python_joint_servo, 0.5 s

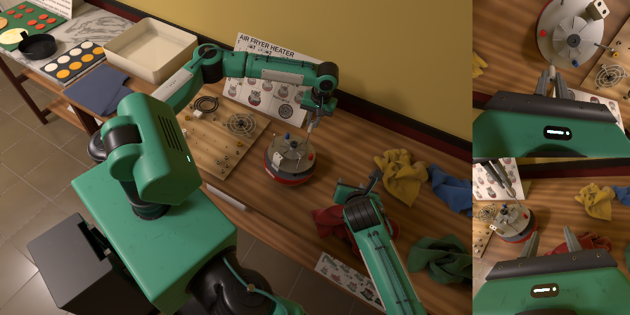R joints 69 69 -69 132 54 -51 40, 567 -216 1101, 69 42 -59, 52 -85 0, 52. L joints 97 14 -95 69 98 -89 -100, 697 36 1075, 0 -1 -100, -43 90 -1, 16. Torso joints 676. Base. Camera -10 -323 1887, 40 43 -81, 74 -67 1
right.servo_j([1.211, 1.199, -1.197, 2.298, 0.948, -0.888, 0.693])
right.gripper.move(0.052)
left.servo_j([1.696, 0.245, -1.651, 1.198, 1.705, -1.562, -1.743])
left.gripper.move(0.016)
torso.move(0.676)
base.move(0.000, 0.000, 0.000)

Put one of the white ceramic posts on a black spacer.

right.servo_j([1.213, 1.199, -1.197, 2.298, 0.950, -0.889, 0.693])
left.servo_j([1.618, 0.244, -1.703, 1.204, 1.660, -1.467, -1.739])
left.gripper.move(0.000)
